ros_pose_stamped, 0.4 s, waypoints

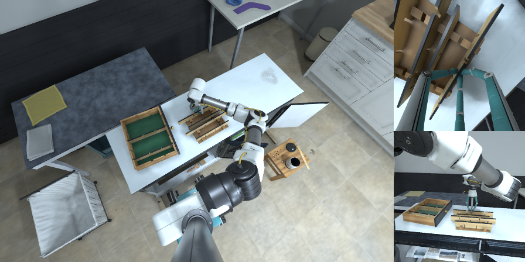R 570 -313 53, 0 0 -100, 100 8 0, 2, tips 0 -9 200, 4 5 199, -4 5 199. Camera 31 -35 1157, 34 -17 -92, -45 -89 0
pose: {position: {x: 0.5696, y: -0.3125, z: 0.0529}, orientation: {x: -0.678, y: -0.735, z: 0.000, w: 0.000}}
gripper: {position: 0.0018}
thumb: {thumb_x: 0.0000, thumb_y: -0.0087, thumb_z: 0.1995}
index: {index_x: 0.0044, index_y: 0.0049, index_z: 0.1994}
middle: {middle_x: -0.0043, middle_y: 0.0049, middle_z: 0.1990}

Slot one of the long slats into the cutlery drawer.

pose: {position: {x: 0.5694, y: -0.3049, z: 0.1187}, orientation: {x: -0.672, y: -0.741, z: 0.000, w: 0.000}}
gripper: {position: 0.0776}
thumb: {thumb_x: 0.0000, thumb_y: 0.0345, thumb_z: 0.1758}
index: {index_x: -0.0432, index_y: -0.0249, index_z: 0.1636}
middle: {middle_x: 0.0425, middle_y: -0.0250, middle_z: 0.1643}
